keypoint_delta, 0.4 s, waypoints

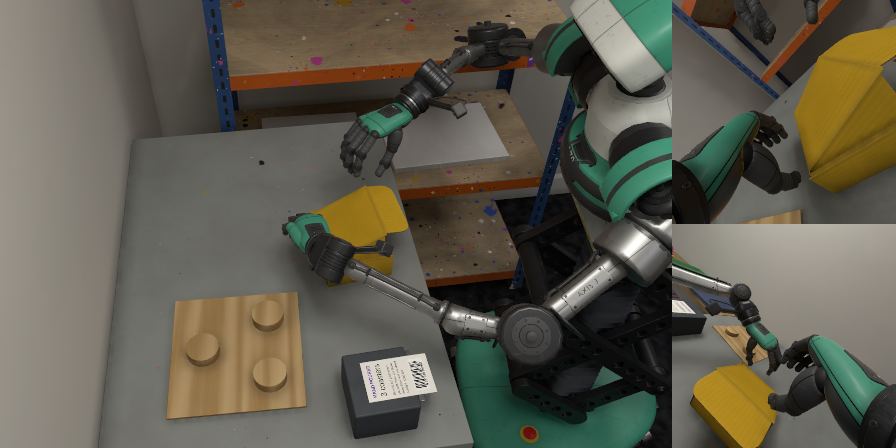R 64 879 1017, -32 88 -36, -74 -47 -49, 50, tips 15 15 125, 21 79 125, 4 79 125, -13 80 122, -27 82 109. L -51 998 917, -22 93 30, 23 35 -91, 55, tips 15 -11 124, 21 -82 125, 4 -82 125, -12 -82 122, -27 -85 110. Base. Camera 1068, 0 71 70, 100 0 0

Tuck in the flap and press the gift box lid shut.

R508504473506500495489498506t500500500i500500500m500500500r500500500l500500500 L502523511500499504502502495t500500500i500500500m500500500r500501500 B500500500
